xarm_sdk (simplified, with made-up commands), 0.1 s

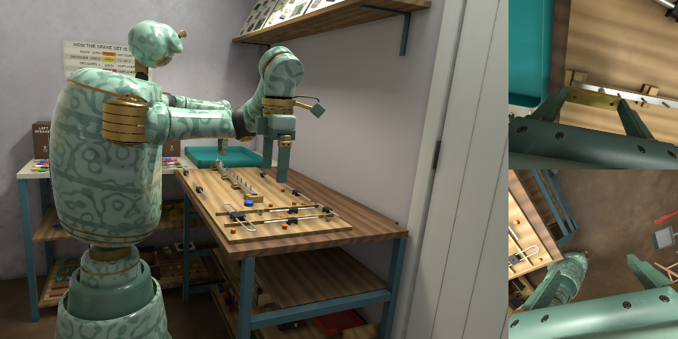R 412 -390 271, 0 0 -100, 0 -100 0, 110. L 430 628 122, 0 0 -100, 14 -99 0, 83. Base. Camera 207 -1095 440, 22 95 -23, 98 -21 6
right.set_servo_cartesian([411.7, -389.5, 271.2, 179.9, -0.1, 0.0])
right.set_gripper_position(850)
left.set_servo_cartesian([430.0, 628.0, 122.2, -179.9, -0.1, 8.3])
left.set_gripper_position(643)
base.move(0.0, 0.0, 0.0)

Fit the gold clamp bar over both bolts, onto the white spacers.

right.set_servo_cartesian([411.8, -389.9, 271.0, 179.9, 0.0, 0.0])
left.set_servo_cartesian([427.1, 636.8, 119.6, -180.0, -0.1, 9.9])
left.set_gripper_position(567)
